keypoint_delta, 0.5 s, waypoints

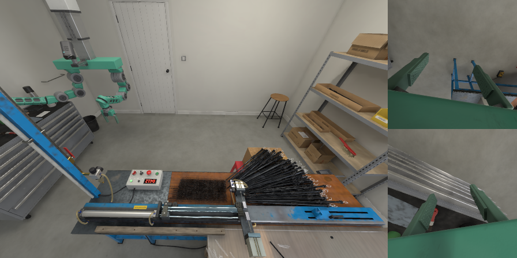R -1662 803 1019, 1 100 0, 64 0 -77, 76. L -831 808 1074, 0 100 0, 99 0 -14, 104. Base. Camera 1782, 1 64 77, 100 -1 0

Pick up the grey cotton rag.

R398506573519499508482500494 L500500500 B500500500
